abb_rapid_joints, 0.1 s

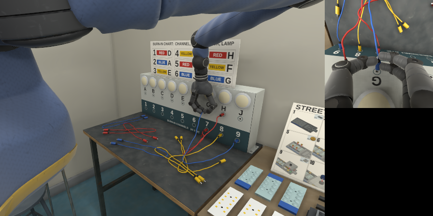R joints 103 51 -117 102 -70 -6 74, 793 -397 166, 16 -8 -98, 40 92 -1, 1, tips 0 -14 160, 15 8 159, -15 12 161. Torso joints 777. Base. Camera -148 -495 511, 89 31 -33, 32 -95 -1
MoveAbsJ [103.3,50.9,-117.1,102.5,-69.8,-5.7,73.9], vmax, fine, tool0;
g_MoveTo 1.3;
Set_thumb [0.0,-13.9,159.7];
Set_index [15.2,7.5,159.5];
Set_middle [-15.2,12.3,161.2];
Set_torso [776.8];
Set_base [0.0,0.0,0.0];

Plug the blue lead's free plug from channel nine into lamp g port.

MoveAbsJ [103.1,50.7,-117.1,101.5,-69.4,-5.9,72.8], vmax, fine, tool0;
g_MoveTo 0.0;
Set_thumb [0.0,-6.0,154.8];
Set_index [15.2,5.4,158.3];
Set_middle [-15.2,4.0,157.3];
